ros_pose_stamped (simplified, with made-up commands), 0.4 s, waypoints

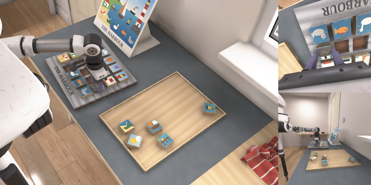R 581 144 37, 0 0 -100, 23 97 0, 44. Base. Camera 100 -552 982, 47 44 -76, 71 -71 3
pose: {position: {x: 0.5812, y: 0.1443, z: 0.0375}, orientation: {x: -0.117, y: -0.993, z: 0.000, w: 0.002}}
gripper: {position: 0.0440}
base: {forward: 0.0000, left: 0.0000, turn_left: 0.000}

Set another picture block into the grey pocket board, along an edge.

pose: {position: {x: 0.5813, y: 0.1443, z: 0.0365}, orientation: {x: -0.116, y: -0.993, z: -0.001, w: 0.003}}
gripper: {position: 0.0590}
